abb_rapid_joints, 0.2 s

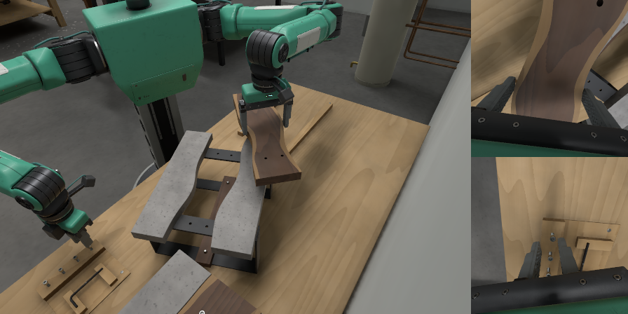R joints 107 71 -121 112 -90 74 -87, 507 -411 818, 0 0 -100, 81 59 0, 26. L joints 98 33 -84 99 -82 99 49, 575 118 995, -1 0 -100, -33 -94 0, 102. Torso joints 536. Base. Camera 1068 -246 1471, -63 34 -69, 52 85 -5
T_ROB_R: MoveAbsJ [107.3,70.7,-121.2,111.7,-90.3,73.9,-86.8], vmax, fine, tool0;
T_ROB_R: g_MoveTo 26.2;
T_ROB_L: MoveAbsJ [97.8,32.6,-84.0,99.3,-81.7,99.0,48.5], vmax, fine, tool0;
T_ROB_L: g_MoveTo 101.8;
Set_torso [535.7];
Set_base [0.0,0.0,0.0];

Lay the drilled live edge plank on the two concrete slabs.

T_ROB_R: MoveAbsJ [107.3,70.7,-121.2,111.8,-90.3,73.8,-86.8], vmax, fine, tool0;
T_ROB_L: MoveAbsJ [97.8,25.5,-84.0,94.2,-82.1,98.8,44.5], vmax, fine, tool0;
T_ROB_L: g_MoveTo 91.8;
Set_base [0.0,-0.1,0.0];
